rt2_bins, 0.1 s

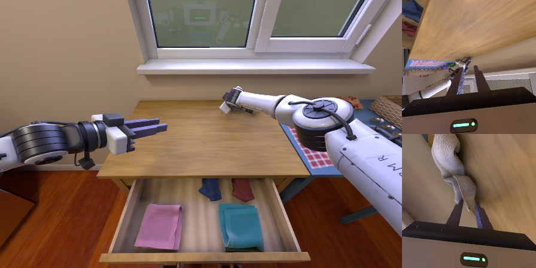R 831 -153 857, 80 -7 -59, -41 64 -64, 35. L 498 137 985, 69 -59 -42, 65 76 -1, 30. Base. Head 0 45. Camera 151 0 1289, 71 0 -71, 0 -100 0

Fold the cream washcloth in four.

0 130 128 128 128 128 128 186 128 128 128 128 128 128 195 128 128 128 128 128
